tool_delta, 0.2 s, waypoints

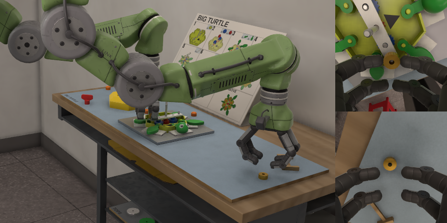R 248 486 1122, 0 100 0, -90 0 44, 27, tips 18 -21 130, 18 21 131, -18 22 131, -18 -21 131. L -35 480 1381, 0 100 0, 14 0 -99, 20, tips 18 18 131, 18 -18 131, -18 -10 128, -18 10 128. Base. Camera 522, 2 31 95, 100 -5 0

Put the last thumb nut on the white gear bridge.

R500500500t500500500i500500500m500500500r500501500 L503509500500500441506t500502500i500497500m500492502r500508502 B500500500
